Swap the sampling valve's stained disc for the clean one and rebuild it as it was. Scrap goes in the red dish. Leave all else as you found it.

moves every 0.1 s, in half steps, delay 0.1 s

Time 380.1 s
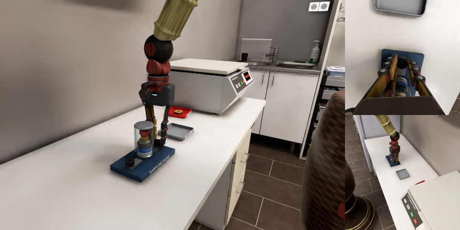C519 R490576408499600498589500454023e545421380

R504496498498624496500
R504496498496624496510
R504496498496624498507
R504496498498616498500
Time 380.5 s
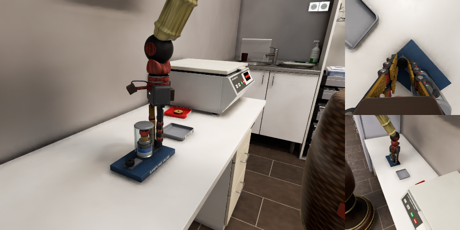C519 R490576408498600497520498402023e545421380

R504496498498576498500
hold
hold
hold
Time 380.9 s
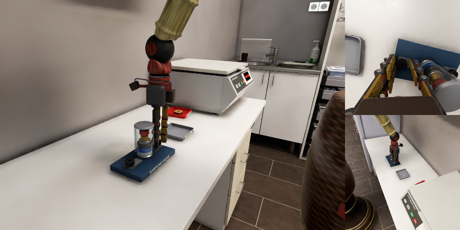C519 R490576407498600497476497403033e545421380

R502496500500500500500
R502496500
hold
hold
R502496498502450500500
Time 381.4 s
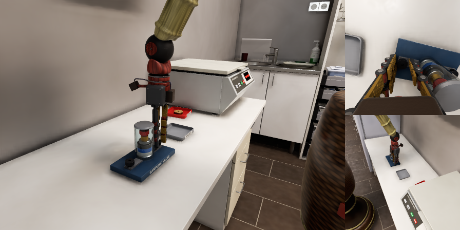C519 R490576408498600497476497403030e545421380

R502496498502400502500
R502498500502378502500
R502498500502378502500
R502496500500376502500
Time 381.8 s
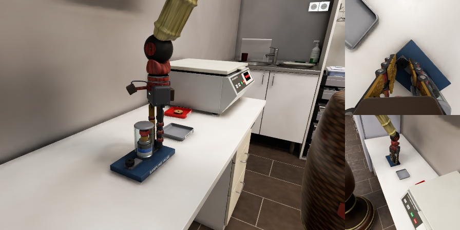C519 R490576408499600498541498409030e545421380

R504496500500376502500
R504496500500376504500
R504496498502376504500
R502496500502376502500
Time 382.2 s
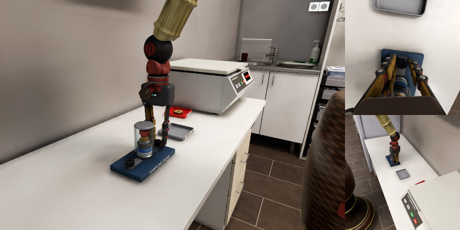C519 R490576408499600497597500475030e545421380

R502496500502376502500
R502496500502376502500
R502496500502376502500
R502496498500376502500
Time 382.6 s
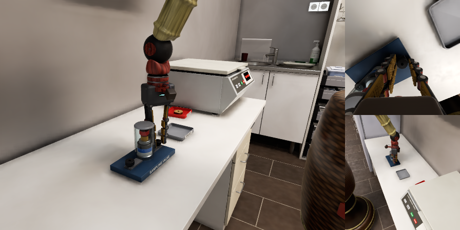C519 R490576408499600498580501561030e545421380

R502496498500378502500
R504496500502378504500
R502496500502376504500
R502496500502376502500
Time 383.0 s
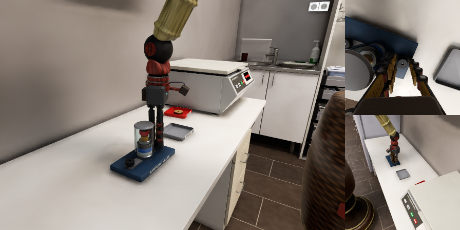C519 R490576408499600498503502600030e545421380

R502496500502376502500
R502496498502376502500
R502496498500376504500
R502496500500376504500
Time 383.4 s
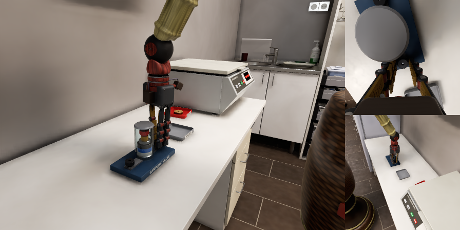C519 R490576408499600498424500565030e545421380

R502496500502376502500
R502496500502376502500
R502498498502376502488
R504498500502376504500
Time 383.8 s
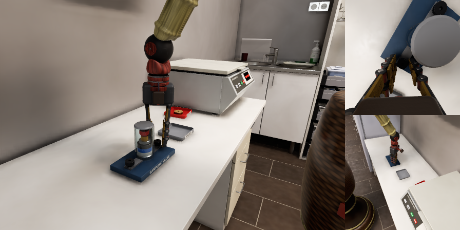C519 R490576408499600498402498481030e546421380

R502496498502384504500
R504496498500426502500
R502496498500472500500
hold
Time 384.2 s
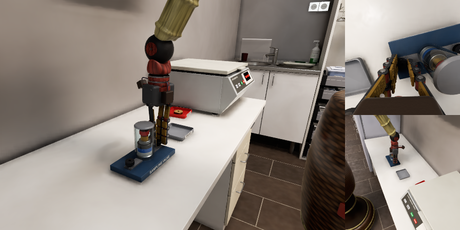C519 R490576408498600497434497425023e546422380

hold
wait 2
R504496500500550500500
R504496500498600498500
R504496500498622498500
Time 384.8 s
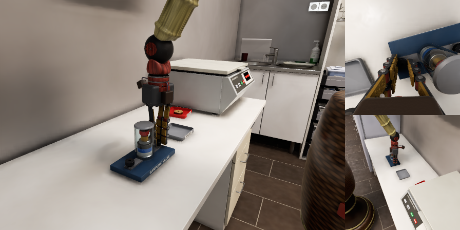C519 R490576408498600498426497433023e546422380

R504496500498622498500
R504496500498624498500
R504496500498624496500
R504496500498624496500
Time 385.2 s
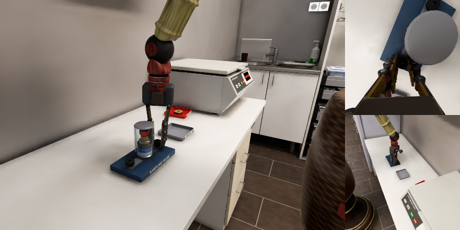C519 R490576408498600498401498515023e546421380

R504496500498624496500
R504496500498624498500
R504496500498624498500
R504496500496624496500
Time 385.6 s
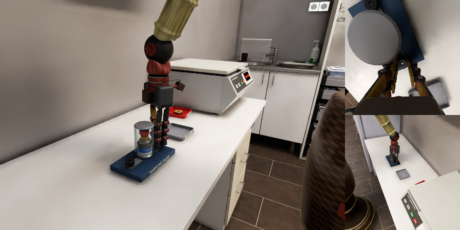C519 R490576408498600499450500587023e545421379

R504496498496624496500
R504496498496624498500
R504496498498624498500
R504496498498624498500
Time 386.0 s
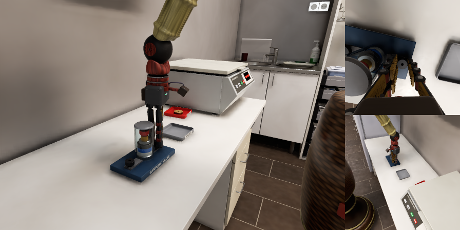C519 R490576408499600499536502593023e545421380

R504496498498624498500
R504496498498624498500
R504496498496624498500
R504496498496624498500
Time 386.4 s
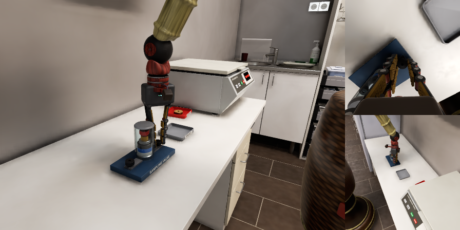C519 R490576408499600498595501530023e545421380

R504496498498624498500
R504496498498624496500
R504498498498624496500
R504498498498624498500
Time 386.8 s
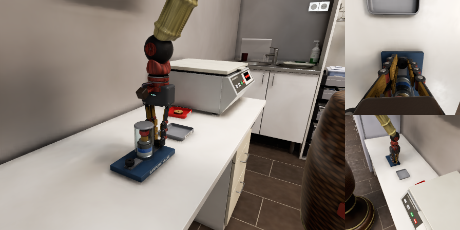C519 R490576408499600497583500444023e545421380

R504498498498624498510
R504498500498624496507
R504498500498616496500
R504498500498574498500
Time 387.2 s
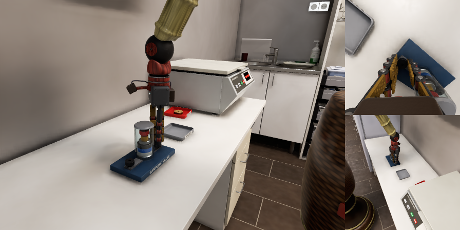C519 R490576408498600498508498400023e545421380

R502496500498528500500
hold
R500496498500500500500
hold
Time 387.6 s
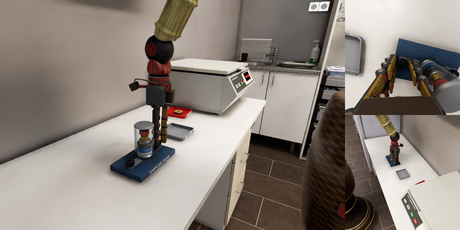C519 R490576408498600497476497403030e545421381

hold
hold
R504496500500450502500
R504496500502400502500
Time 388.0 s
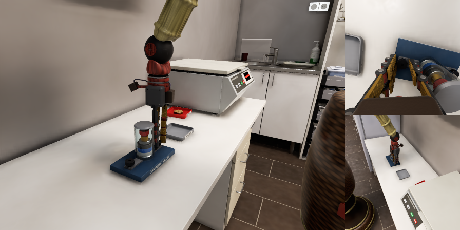C519 R490577408499600497476497403030e545421380

R502496500502378502500
R502496498502376502500
R502496500500376502500
R504496500500376502500
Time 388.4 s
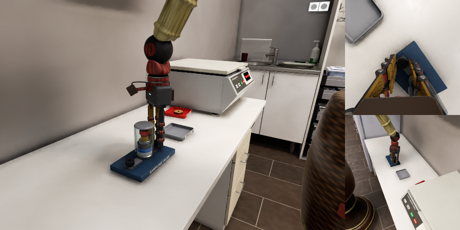C519 R490577408499600497552498414030e545421380

R504496500500376504500
R504496498502376504500
R502496500502376502500
R502496500502376502500
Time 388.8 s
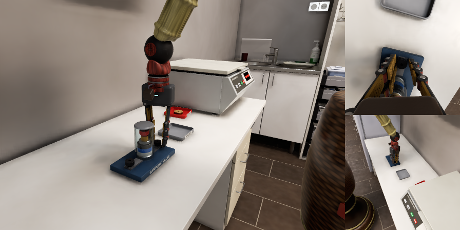C519 R490577408499600497599501487030e545421380

R502496500502378502500
R502496500502378502500
R502496498500376502500
R502496498500376502500
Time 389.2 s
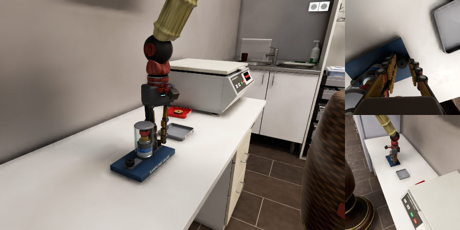C519 R490576408500600498573501569030e545421380

R502496500502376504500
R502496500502376504500
R504496500502376502500
R502496500502376502500
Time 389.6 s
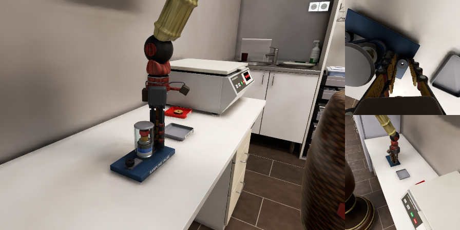C519 R490576408499600498492502600030e545421380

R502496500502376502500
R502496498500376504500
R502496498500378504500
R502496500502378502500
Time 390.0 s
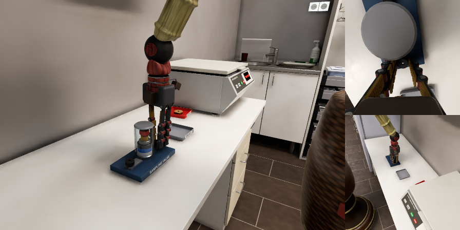C519 R490576408499600498417500556030e545421380

R502496500502376502500
R502496500502376504488
R502498500502376504500
R502496498502384502500
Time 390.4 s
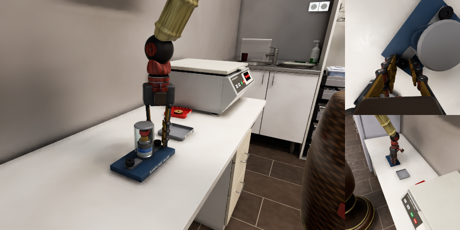C519 R490576408498600498404498471030e546422380

R502496498500426502500
R502496498500470500500
R504498500
hold
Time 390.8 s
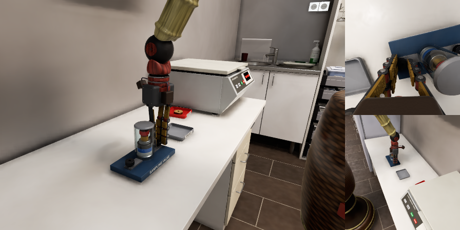C519 R490576408498600497435497424024e546422380

hold
hold
R504498500500550500500
R504498500498600498500
R504498500498624498500
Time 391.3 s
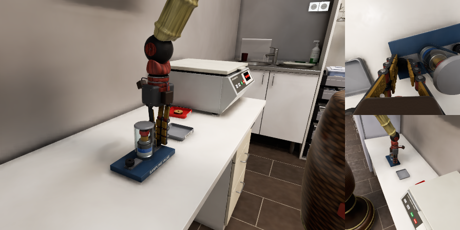C519 R490576408498600498426497433023e546422380

R504498500498626498500
R504498500498626498500
R504498500498626496500
R504498500498626496500
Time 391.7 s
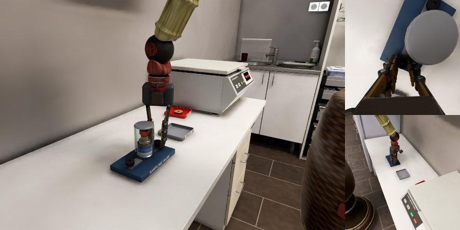C519 R490576408498600498401498515023e546421380

R504496500498626496500
R504496498498624498500
R504496498498624496500
R504496498498624496500
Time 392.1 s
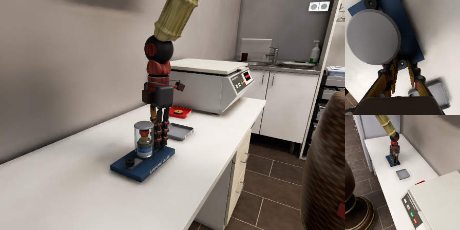C519 R490577408498600498450500587023e545421380

R504496498498624496500
R504496498498624498500
R504496498498624498500
R504496498498624498500
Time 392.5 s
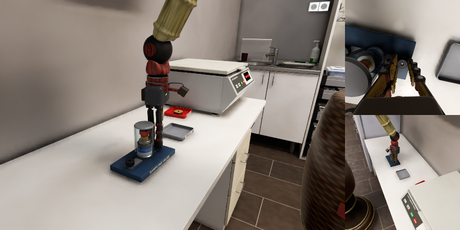C519 R490577408499600499536501593023e545421380

R504496498496624498500
R504496498498624498500
R504496498498624498500
R504496498498624498500
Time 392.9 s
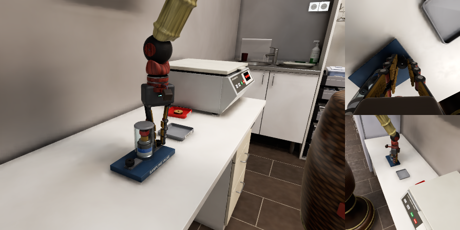C519 R490577408500600498595501530023e545421380

R504496498498624498500
R504496498498624498500
R504496498498624498500
R504496500498624496500
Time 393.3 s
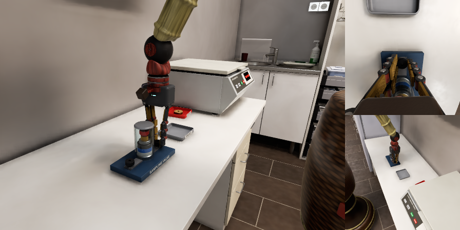C519 R490577408499600498583500445023e545421380

R504496500498624496510
R504496500498624498507
R504496500498616498500
R504496500498574498500
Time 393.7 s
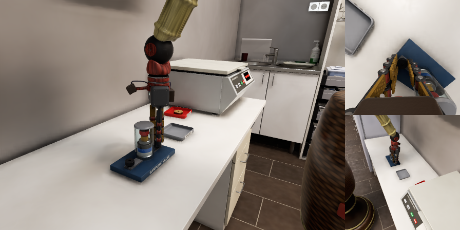C519 R490577408498600498509498400023e545421380

R504496500498530498500
hold
hold
R500496498
